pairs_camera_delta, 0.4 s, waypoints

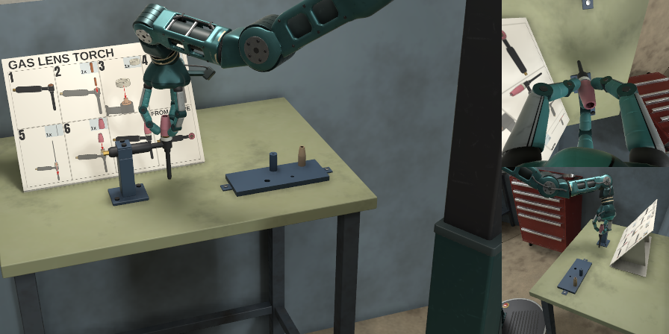R -183 -85 1808, -4 95 30, -31 27 -91, 21, tips 0 -18 152, 16 9 152, -17 10 152. Base. Camera 1771, -2 -89 -46

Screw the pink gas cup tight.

position x=-1 y=+0 z=-1 rotation rx=+1.1 ry=+42.1 rz=+22.3 grip=-15 thumb thumb_x=+0 thumb_y=+9 thumb_z=-4 index index_x=-11 index_y=-7 index_z=-6 middle middle_x=+10 middle_y=-5 middle_z=-5 | base forward=+0 left=+0 turn_left=+0.0
